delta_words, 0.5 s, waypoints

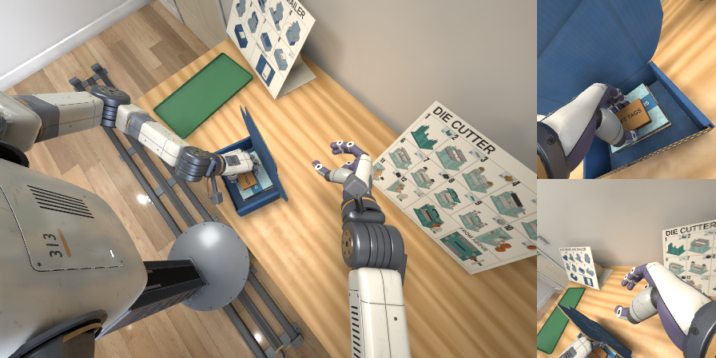R 96 494 208, -55 57 61, 77 7 64, 41, tips 15 19 124, 24 75 125, 7 75 125, -10 40 66, -21 39 60. L -125 742 252, 1 100 0, -90 1 -43, 47, tips 14 -14 124, 21 -76 125, 4 -77 125, -12 -77 121, -28 -73 109. Base. Camera 798, -6 95 31, 100 7 0

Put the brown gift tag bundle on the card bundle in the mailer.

R away 1 close 1t500500500i500500500m499500499r500500500l500500500 L down 6 open 10t500507500i500492500m500493500r500492500l500490500 B500500500
